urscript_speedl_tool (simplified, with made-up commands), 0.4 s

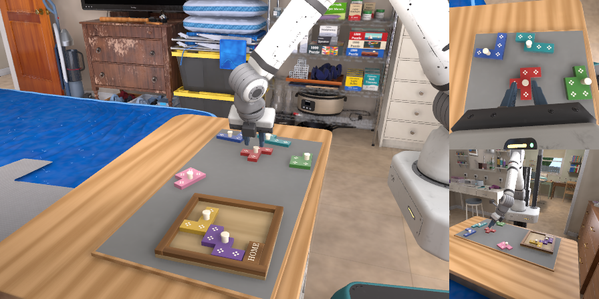R 80 403 925, 13 86 50, 96 1 -27, 30. Camera 462, 0 42 91, 100 0 0

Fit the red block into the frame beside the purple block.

speedl(in_tool([-0.002, 0.006, 0.056, 0.00, 0.00, 0.00]), a=5)
rq_move(255)
